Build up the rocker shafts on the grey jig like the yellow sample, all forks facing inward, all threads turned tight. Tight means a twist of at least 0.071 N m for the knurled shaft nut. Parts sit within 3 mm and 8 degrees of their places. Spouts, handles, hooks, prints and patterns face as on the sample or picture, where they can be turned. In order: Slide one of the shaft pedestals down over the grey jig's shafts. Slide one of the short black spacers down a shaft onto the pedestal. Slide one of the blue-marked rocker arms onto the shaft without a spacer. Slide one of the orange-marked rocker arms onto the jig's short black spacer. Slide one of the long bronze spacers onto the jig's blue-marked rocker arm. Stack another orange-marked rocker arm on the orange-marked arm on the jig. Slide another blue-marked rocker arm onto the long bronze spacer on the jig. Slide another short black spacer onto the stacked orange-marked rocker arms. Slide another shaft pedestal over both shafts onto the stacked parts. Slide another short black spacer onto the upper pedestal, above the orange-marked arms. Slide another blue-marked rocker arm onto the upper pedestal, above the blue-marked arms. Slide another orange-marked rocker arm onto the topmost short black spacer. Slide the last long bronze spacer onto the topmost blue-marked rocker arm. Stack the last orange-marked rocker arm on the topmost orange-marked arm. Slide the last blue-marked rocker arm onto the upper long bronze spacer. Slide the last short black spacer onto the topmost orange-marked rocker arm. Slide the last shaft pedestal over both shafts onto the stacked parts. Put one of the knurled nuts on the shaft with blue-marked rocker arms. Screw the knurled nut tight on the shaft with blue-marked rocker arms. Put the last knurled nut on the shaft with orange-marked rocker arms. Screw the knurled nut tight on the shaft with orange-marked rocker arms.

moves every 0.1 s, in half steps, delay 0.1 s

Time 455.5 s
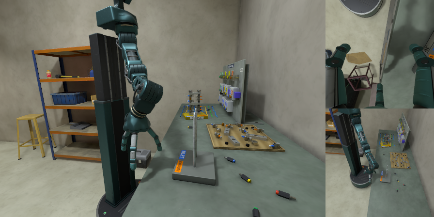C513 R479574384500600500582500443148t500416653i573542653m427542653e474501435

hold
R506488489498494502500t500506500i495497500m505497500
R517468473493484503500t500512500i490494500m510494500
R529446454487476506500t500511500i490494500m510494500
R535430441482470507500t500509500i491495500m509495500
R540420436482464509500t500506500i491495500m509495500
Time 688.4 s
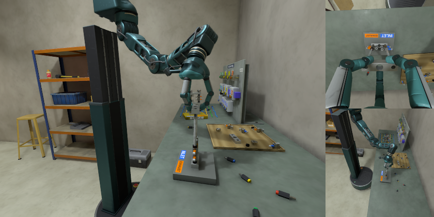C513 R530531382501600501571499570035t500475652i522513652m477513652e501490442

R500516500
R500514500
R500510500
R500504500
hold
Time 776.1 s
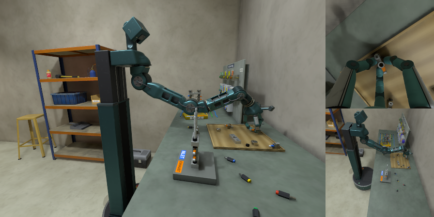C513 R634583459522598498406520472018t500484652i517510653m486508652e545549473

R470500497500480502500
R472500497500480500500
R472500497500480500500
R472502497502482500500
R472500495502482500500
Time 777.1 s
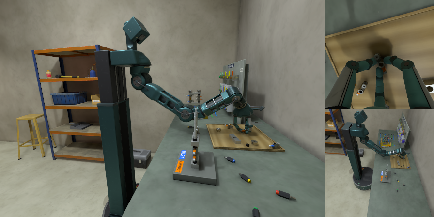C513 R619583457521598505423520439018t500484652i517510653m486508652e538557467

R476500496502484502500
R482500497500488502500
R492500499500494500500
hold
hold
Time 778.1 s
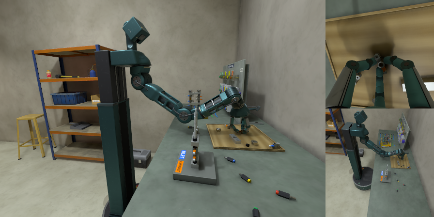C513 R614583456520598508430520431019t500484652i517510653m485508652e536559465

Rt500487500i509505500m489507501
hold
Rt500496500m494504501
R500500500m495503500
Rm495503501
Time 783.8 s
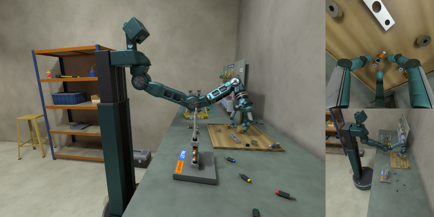C513 R614577457500600500474500597045t500469653i526515653m473516653e549545483

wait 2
R500506500t500503499i497498499m504498499
R502514500t500510497i488493495m513493495
R502520500500502500500t500503499i497498499m504498499
R502524500t500509497i489494496m511493495
R500522500t500497502i505503503m495503503
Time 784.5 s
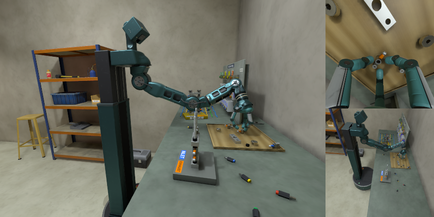C513 R614580456500600500475500597030t500475651i520511650m480511650e549546483

R500516500
R500508500m493504503
hold
R500500500t500499500
hold
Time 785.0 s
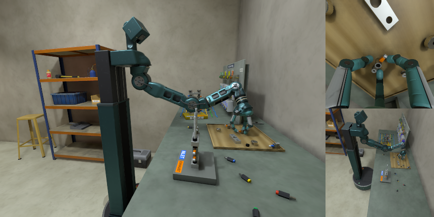C513 R614583457500600500475500597039t500472653i524514653m476514653e548547483

Rt500503500i497498500m503498500
Rt500509500i492496500m508496500
Rt500503499i498499499m502499499
Rt500503499i496498499m504498499
Rt500504500i496498500m504498500
Rt500503501m503498501
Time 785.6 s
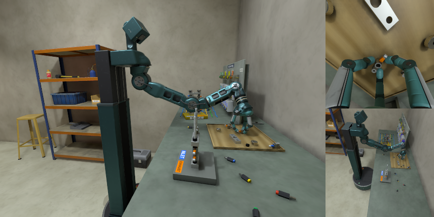C513 R614583457500600500475500597027t500478652i519511652m481511652e548547483

Rt500504500i496498500m503498500
Rt500501499i498499499m502499499
hold
Rt500503499i497498499m503498499
Ri497498499
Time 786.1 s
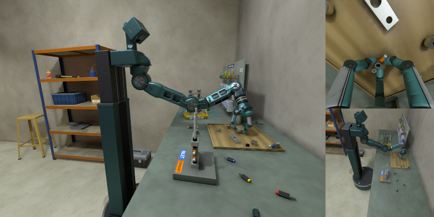C513 R614583457500600500475500597021t500480652i516509652m484509652e548547483

hold
hold
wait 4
R500492500
R500480498500502500500
R504456491503510492500
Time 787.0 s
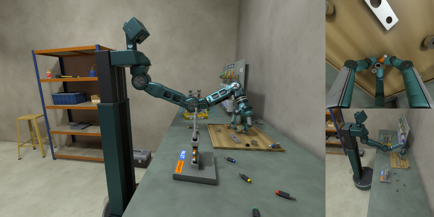C513 R614583457500600500475500597020t500481653i515509652m485509652e549547483

R506438479507520485500
R511450463513532474500
R513474452516542466500
R512486445517548464500
R512486445517548464500
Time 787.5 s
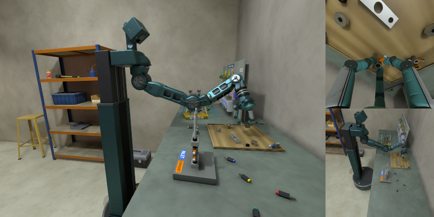C513 R617571449519598506498494600020t500481653i515509652m485509652e549544477

R510484445517548464500
R504484444517548464500
R501486441518550469500
R499486439520552471500
R495484438519554473500
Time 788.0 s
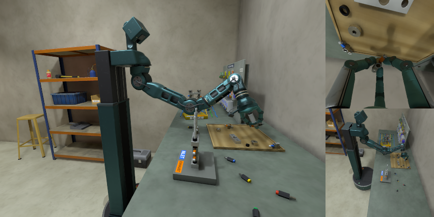C513 R620567434553585505537472589019t500481653i515509652m485509652e544548467

R489486437520554477500
R487488437522554478500
R485492438522552480500
R483498446519544483500
R485502459515534486500
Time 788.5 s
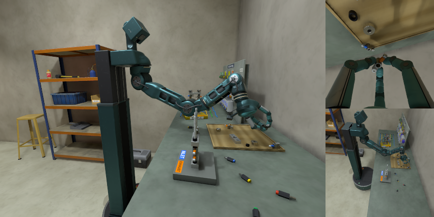C513 R618563416569572489565446553019t500481653i515509652m485509652e540547458

R492502478507520493500
hold
hold
R500500500
hold
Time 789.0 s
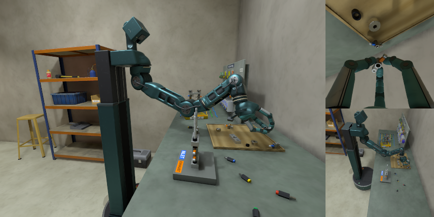C513 R616564410571568482569439538019t500481653i515509652m485509652e539548456

R500494500
R500486500e500488500
R500478500e498478500
R500470500e498470500
R500464502e498466500
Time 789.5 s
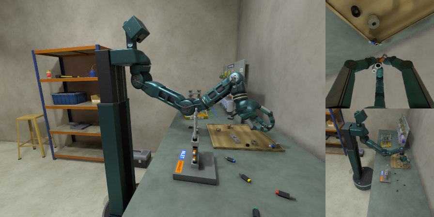C513 R616560410571568482569439539019t500481653i515509652m485509652e539543456

R500456500e500460500
R500452500e500456498
R500454500e500458498
R500460500e500462500
R500464500e498464500
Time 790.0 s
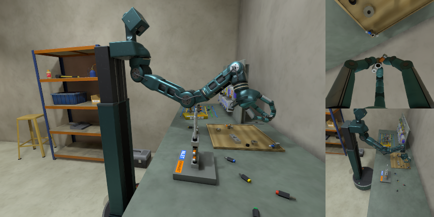C513 R616549410571568482569439539019t500481653i515509652m485509652e539534456

R500464500e498464500
R500464500e498464500
R500460500e498462500
R498460500e498462500
R498462502e498462500
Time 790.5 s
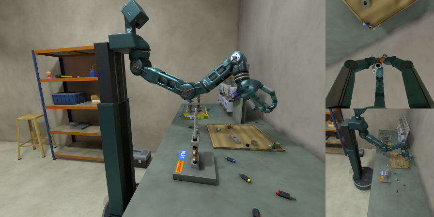C513 R616539410571568482569439539019t500481653i515509652m485509652e539524456

R500460502e498460500
R502456500e500456500
R500458500e500458500
R500458500e500458500
R500458500e500460500
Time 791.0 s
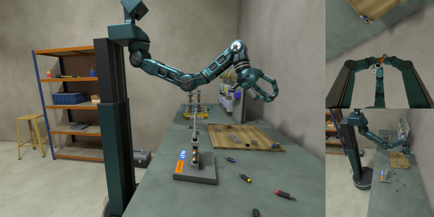C513 R616528410571568482569439539019t500481653i515509652m485509652e539512456

R500460500e500462500
R500462500e498464500
R500464500e498464500
R500460500e498462500
R500462500e498462500
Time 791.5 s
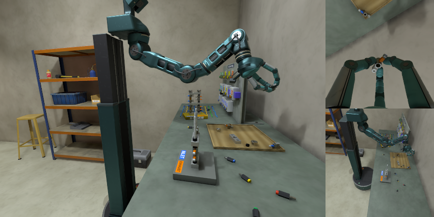C513 R616517410571568482569439539019t500481653i515509652m485509652e539502456

R500460500e498462500
R498462500e498462500
R500458500e498460500
R500460500e500460500
R500460502e500462500
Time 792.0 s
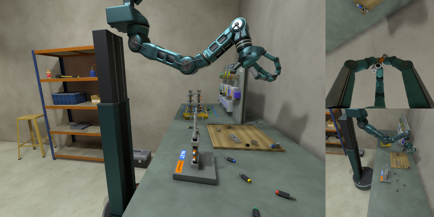C513 R616506410571568482569439539019t500481653i515509652m485509652e539491456

R500462502e500462500
R500462500e498462500
R500464500e498462500
R500468500e498466502
R500476500e498472502
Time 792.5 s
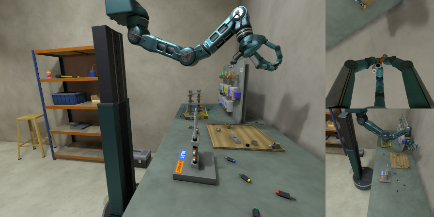C513 R616495410571568482569439539019t500481653i515509652m485509652e539478456

R500484500e498482500
hold
hold
hold
hold
hold
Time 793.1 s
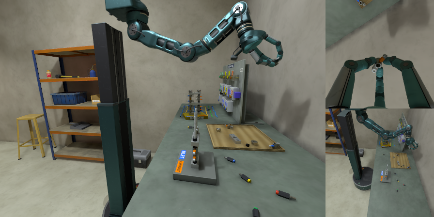C513 R616492410571568482569439539019t500481653i515509652m485509652e539476456

R488526490507514497500
R473558479515530495500
R461582470522546492500
R451592467524554490500
R445592466525558488500
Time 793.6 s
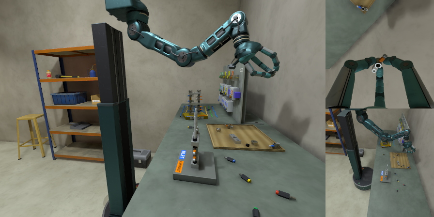C513 R610506405568568472573432512019t500481653i515509652m485509652e535482455

R443582469527560487500
R442568473527562487500
R444556475525562486500
R444546475525562486500
R444536475525562486500
